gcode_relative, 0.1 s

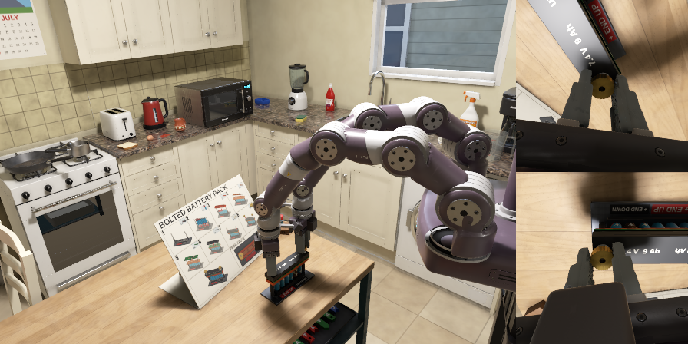R 487 32 115, -1 -1 -100, 14 99 -1, 25. L 535 176 115, -1 0 -100, -53 85 0, 25. Base. Camera 117 982 831, 44 -80 -40, -89 -46 -5

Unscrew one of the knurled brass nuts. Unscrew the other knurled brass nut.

T1 G91 G1 X0.0 Y0.0 Z0.0 A0.0 B0.0 C-5.7 S19.1
T2 G91 G1 X0.0 Y0.0 Z0.0 A0.0 B0.0 C-5.7 S18.8
